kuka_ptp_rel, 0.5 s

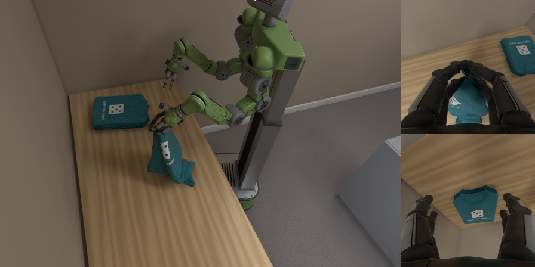R joints -9 -17 74 75 116 149 36, 519 -141 1071, 31 0 -95, 0 100 0, 126, tips 18 -74 147, 18 74 147, -18 74 147, -18 -74 147. L joints 35 -23 89 71 64 -117 106, 542 391 1196, 73 0 -68, 0 -100 0, 0, tips 18 3 146, 18 -6 148, -18 -8 147, -18 10 147. Torso joints 775. Base. Camera 412 1231 2100, -7 -67 -74, -100 1 8

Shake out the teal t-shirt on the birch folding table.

L: PTP_REL {A1 2.52, A2 7.12, A3 5.10, A4 -4.85, A5 4.76, A6 1.27, A7 1.67}
